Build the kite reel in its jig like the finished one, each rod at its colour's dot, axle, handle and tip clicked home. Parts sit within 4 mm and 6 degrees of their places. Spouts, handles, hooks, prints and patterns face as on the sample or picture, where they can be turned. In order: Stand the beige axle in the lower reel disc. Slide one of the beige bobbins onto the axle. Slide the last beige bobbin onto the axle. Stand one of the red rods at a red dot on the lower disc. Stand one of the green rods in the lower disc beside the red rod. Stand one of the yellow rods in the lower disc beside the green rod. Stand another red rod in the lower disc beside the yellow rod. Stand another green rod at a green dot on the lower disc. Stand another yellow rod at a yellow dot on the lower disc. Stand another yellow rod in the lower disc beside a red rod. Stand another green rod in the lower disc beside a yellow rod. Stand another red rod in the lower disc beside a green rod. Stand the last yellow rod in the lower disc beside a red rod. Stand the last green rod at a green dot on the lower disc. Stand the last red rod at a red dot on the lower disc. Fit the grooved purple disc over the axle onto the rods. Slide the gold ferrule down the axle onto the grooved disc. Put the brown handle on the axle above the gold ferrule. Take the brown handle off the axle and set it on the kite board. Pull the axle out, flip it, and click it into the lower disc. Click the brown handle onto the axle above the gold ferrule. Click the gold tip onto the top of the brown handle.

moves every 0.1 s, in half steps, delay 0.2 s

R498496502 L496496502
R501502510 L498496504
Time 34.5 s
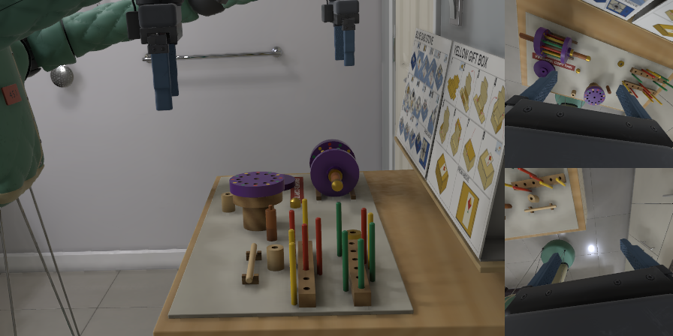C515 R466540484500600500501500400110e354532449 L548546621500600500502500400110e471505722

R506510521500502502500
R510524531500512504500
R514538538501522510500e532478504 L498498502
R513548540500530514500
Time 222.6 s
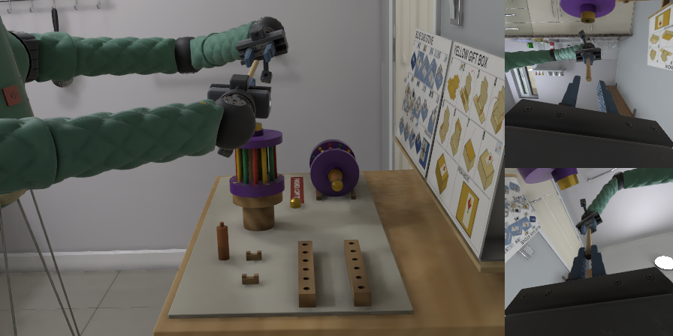C515 R495549585516483597401491515010e385549456 L501542621485517403596478481032e450551784

L494500479
L495500489
hold
hold
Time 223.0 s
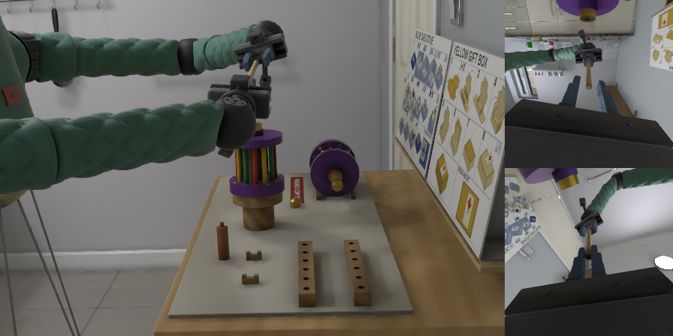C515 R495549585516483597401491515010e385549456 L500543615485517403596477481032e452552781

L498496504500500500468
hold
hold
hold
hold
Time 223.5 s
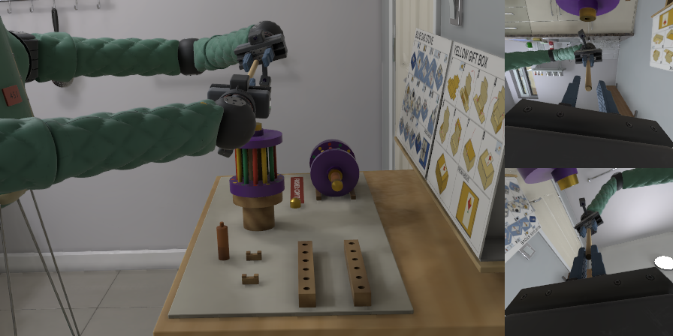C515 R495549585516483597401491515010e385549456 L500543615485517403596478481017e452552781

hold
R498496504500500500524
hold
hold
hold
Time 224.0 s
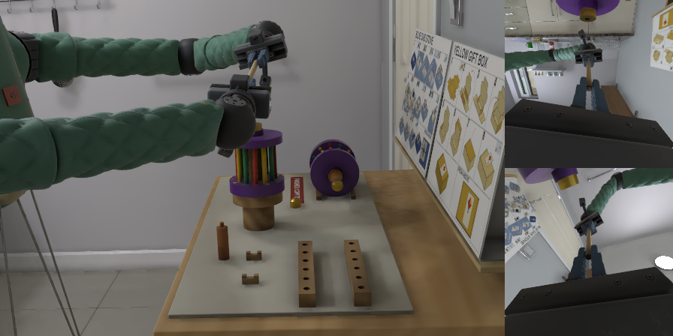C515 R495548585516483597401491515025e385549456 L500543615485517403596478481010e452552781

R496498500
R494500485
R492504469498500500500
R486510446492500501500 L496494502504500498500e507488491
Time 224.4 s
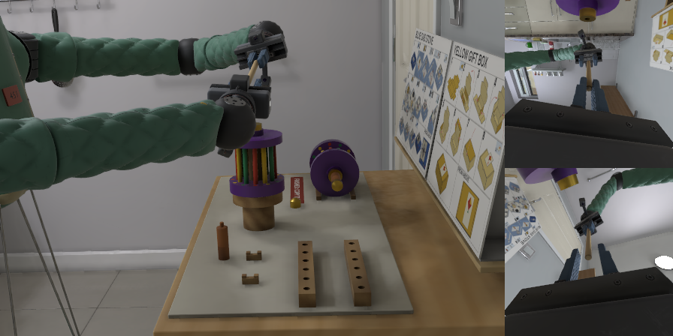C515 R494549584516483597401491515034e384549456 L500543615485517403596478481010e452552781

R482518433482500502500 L496492500510500499500e509462491
R478522445471500503500 L496486498521500496500
R480524463465500506500 L496482498529500495500
R482524480461500505500 L496480498535500494500
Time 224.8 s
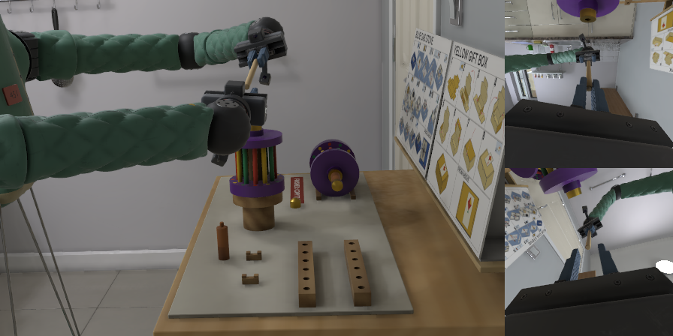C515 R491553572516495599402491516034e374545453 L500542615485524404595478479010e453542781

R484524484459500505500 L498480496537500494500
R484522486459500505500 L497480494537500494500
R483522488459500507500 L497480494537500494500
R483520490461500507500 L495480491537500492500
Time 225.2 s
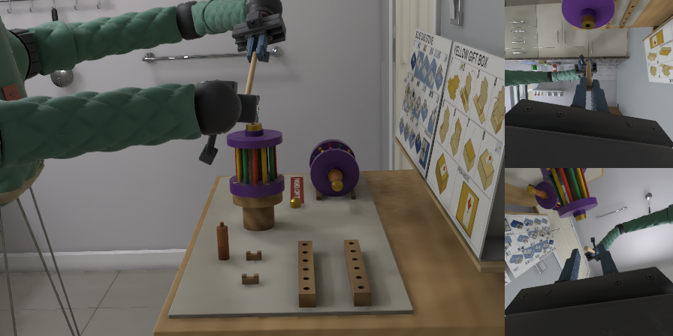C515 R488559568516524596402492518034e369541452 L499539613486549414595481474010e454519776

R483520490461500505500 L495482491537500492500e505400438
R483522488459500505500 L495482489537500494500e504404432
R483524488459500507500 L495482487537500494500
R485522488459500507500 L494484487537500494500
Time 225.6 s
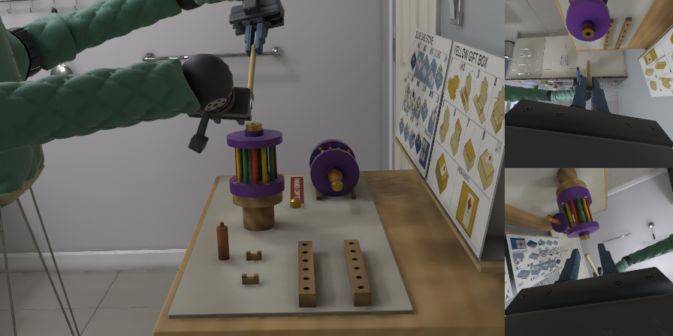C515 R485564565514551585402493521034e369540451 L499536611489571430594484469010e454497766

R485524488461498505500e529488508 L495486487537500494500e506462452
R485526488459498505500 L495486487537500492500e500430415
R487526488459500505500 L496490485539500493500e493416405
R486526486461500507500 L492486483537500492500e496426403
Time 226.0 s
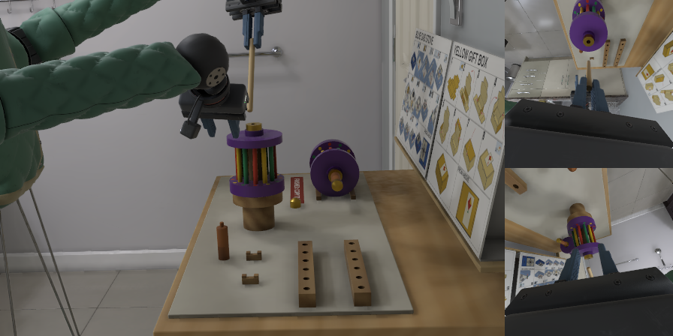C515 R482570562511574566403494522034e373537452 L499534608492587452593489465010e453481751

R486526486461500505500 L492492483537500494500e499448405
R489530489459500505500 L496490483537500494500e498452399
R489532489459500507500 L496496485535500494500
R491534491459500507500 L496496485533500494500
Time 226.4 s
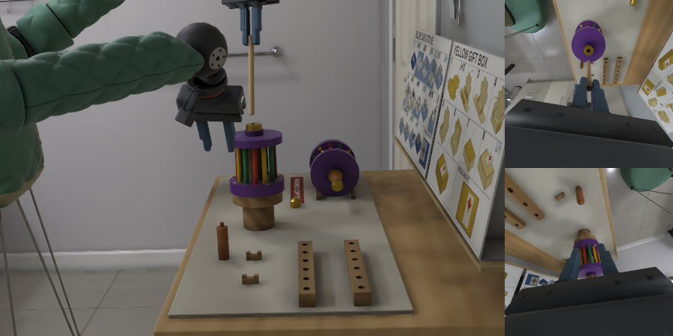C515 R480577558507590542403497524034e379535454 L498532603496597478593495462010e451466733

R493536491461500505500 L495502487531500496500
R493538491461500505500 L495510493521500496500
R495538493463500506500 L496518500508500497500
R496528498471500505500 L496512503502500498500
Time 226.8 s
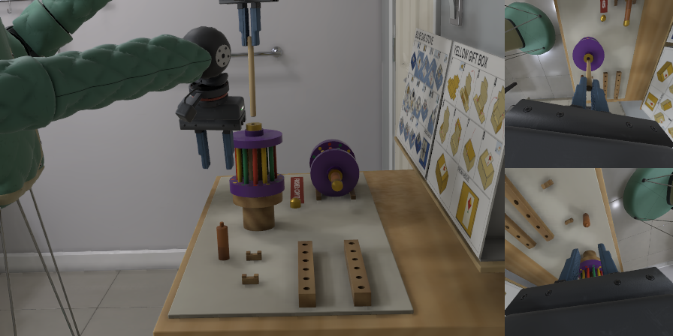C515 R479585556503599515403499525034e389534457 L497533600500600499592500462010e449459718

R498516500482500502500 L498502504
R496506500492500501500
hold
hold
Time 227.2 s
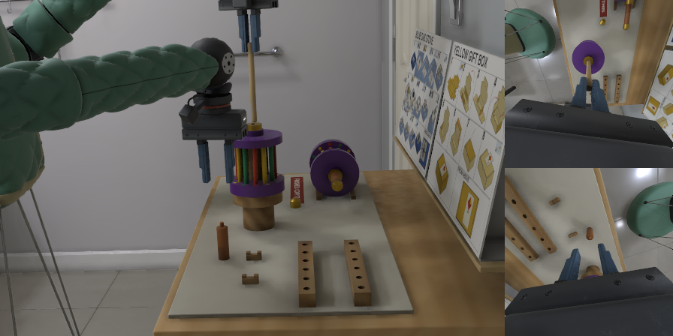C515 R478590555500600500403500525034e395534460 L497535601500600500592500462010e449460717

hold
R500496502
hold
hold
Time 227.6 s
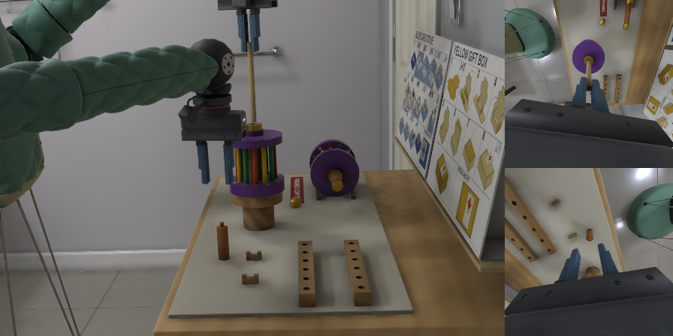C515 R478590555500600500403500525034e395534460 L497535600500600500592500462010e449460717

R500496504 L498496504
hold
hold
hold
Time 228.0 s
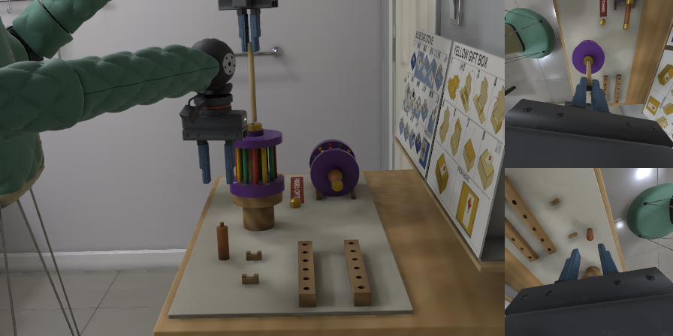C515 R479590555500600500403500525034e396534460 L497535601500600500592500462010e449460717

L498500504
L496504503
L496508503
L498510504
L498512504
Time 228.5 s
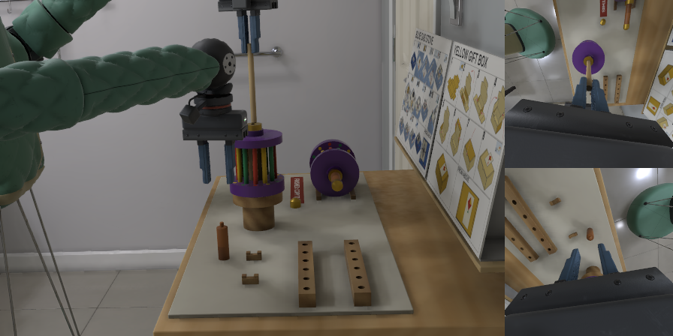C515 R479590555500600500403500525034e396534460 L497536601500600500592500462010e449460718

L498516502e510512483
L498518502e510512481
L496522502e514518484
L496530503
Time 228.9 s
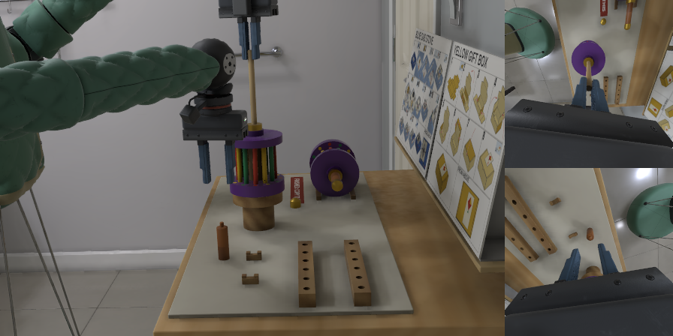C515 R479590555500600500403500525034e396534460 L497540601500600500592500462010e450461717

L498534504
L498536504
L498536502
L498536502
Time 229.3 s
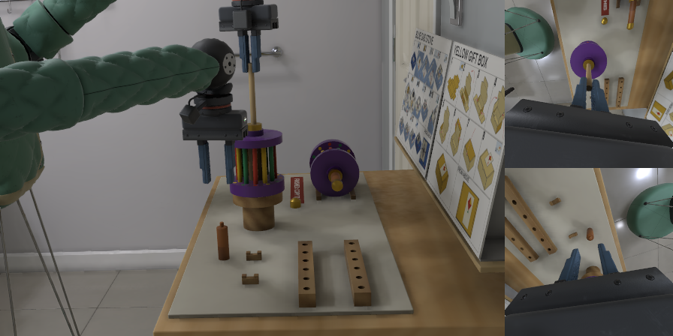C515 R479590555500600500403500525034e396534460 L497547601500600500592500462010e452464717

L498534502
L496532502
L498524502
L498512502
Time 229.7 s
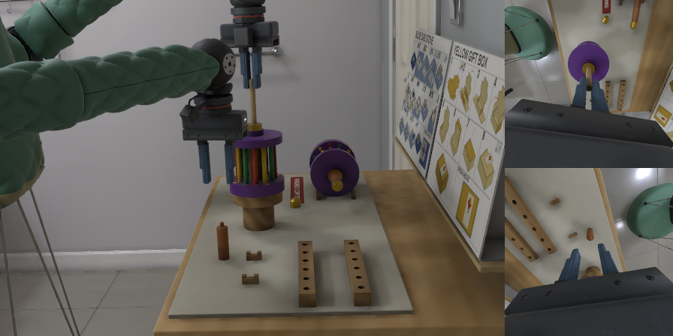C515 R479590555500600500403500525034e396534460 L497555601500600500592500462010e454467717

hold
hold
hold
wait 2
L496496502
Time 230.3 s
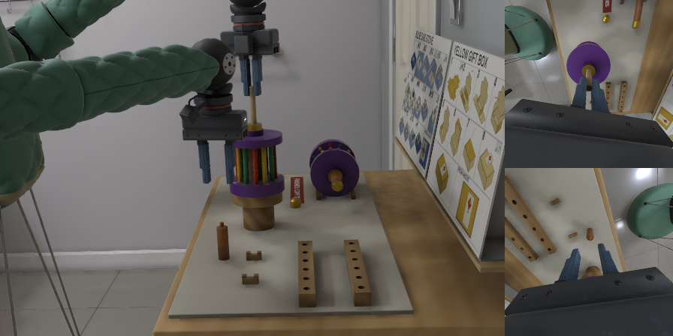C515 R479590555500600500403500525034e396534460 L497557601500600500592500462010e455468716

hold
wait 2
L498508502e508510481
L498520502e512516481
L498528502
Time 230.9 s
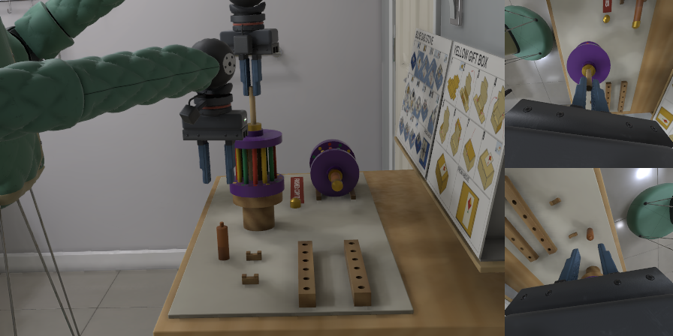C515 R479590555500600500403500525034e396534460 L497558601500600500592500462010e455467716

L498532502
L498528502
L498518504
L498516504
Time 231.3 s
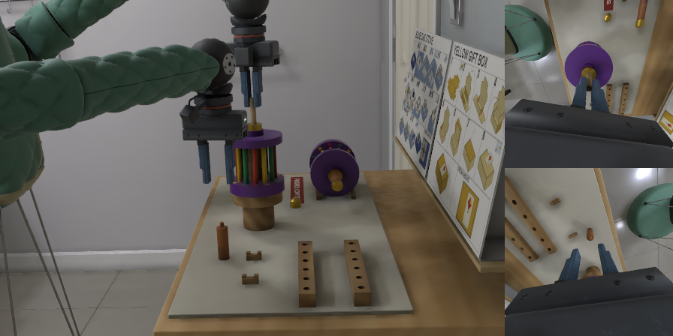C515 R479590555500600500403500525034e396534460 L497565600500600500592500462010e456470715

L498518502
L498520502
L498518502
L498516502
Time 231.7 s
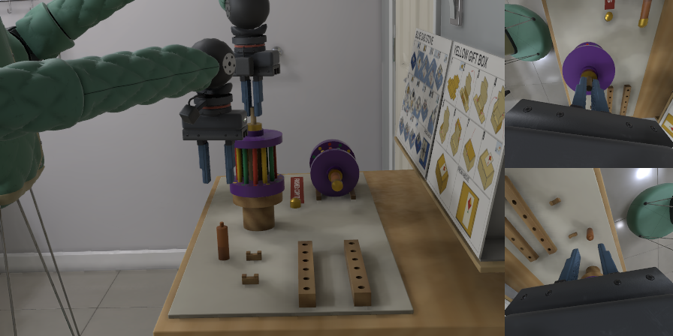C515 R479590555500600500403500525034e396534460 L497569600500600500592500462010e458472715

L498514502
L498516504
L498520504
L500522504
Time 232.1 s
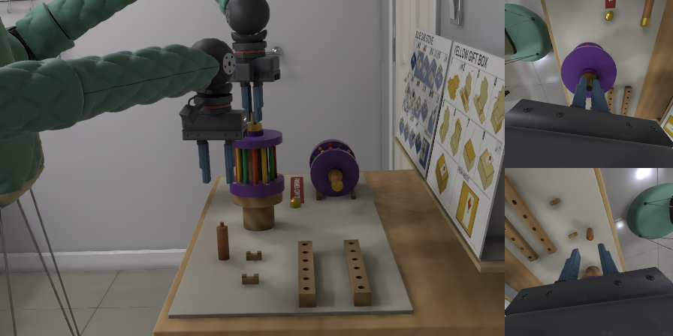C515 R478590555500600500403500525034e396534460 L497571600501600500592499462010e458473714

hold
hold
hold
R498510504 L496508503
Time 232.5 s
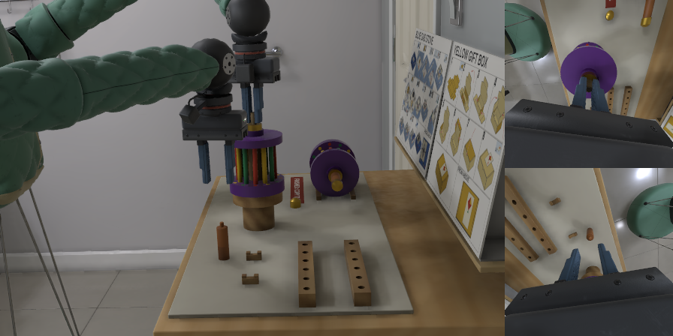C515 R479590555500600500403500525034e396534460 L497572600500600500593500462010e459474714

R497530506 L496500503502500498515e502502484
R497556510e515512508 L498498504
R497572512498500500507 L498494502
R497562512 L498482504
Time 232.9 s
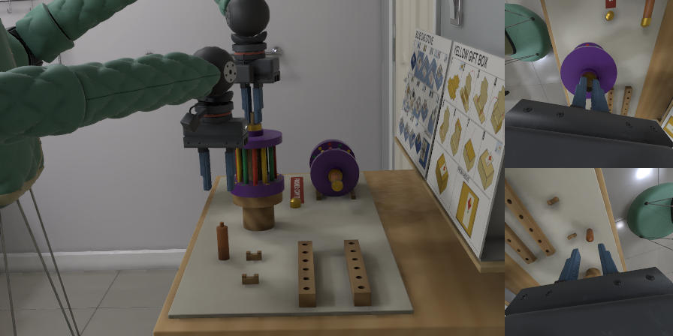C515 R479597556500600500403500525034e397536460 L497572600500600500593500462011e458473714

R497540510 L497466506
R497516506 L498452516
L501450528
L507466559
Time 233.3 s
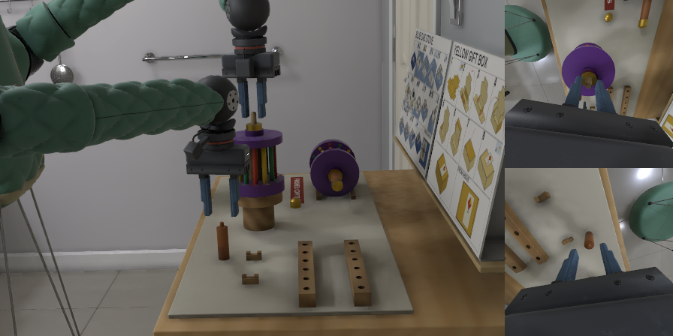C515 R479607557500600499403500525041e399538461 L497566602501600501592500462025e457470716

L510486588e492508566
L511500606498500502500e491512577
L511508610e490516579
L507514610e490518579
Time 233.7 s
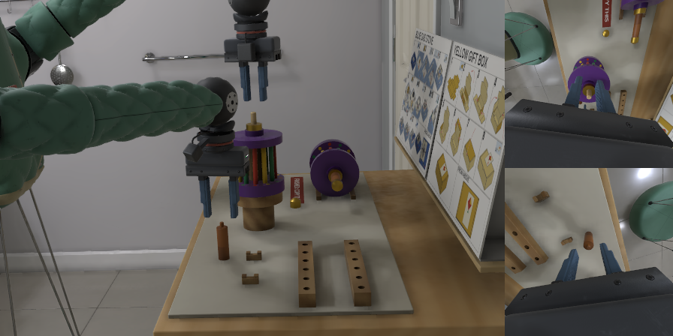C515 R479607557500600499403500525041e399539461 L499562618501600500593499462025e453469731

L505520609e488522579
L505520611e486524579
L505520609e485526577
L505522611e481528576
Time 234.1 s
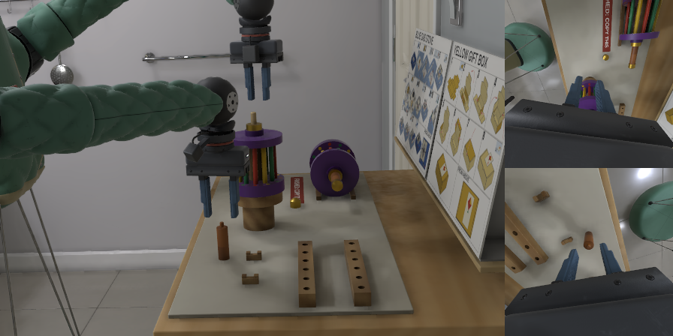C515 R479607557500600499403500525041e398539461 L501567641500600499592500462025e448471750

R498498502 L503522609e479530574
L501520607e477530572
L500516599e478526564
L499510574
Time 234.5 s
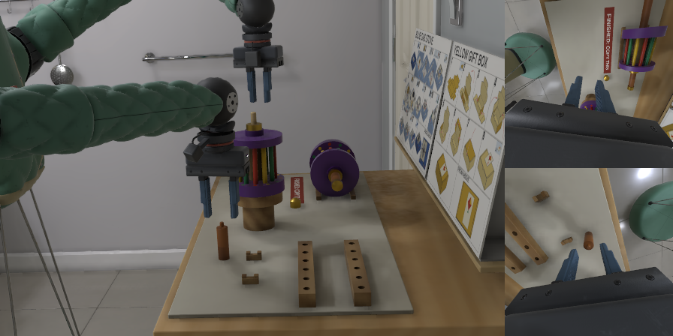C515 R479607557500600499403500525041e398539461 L503571664500600499592500462025e442475768

L500504548
L500500520
L499498508
hold
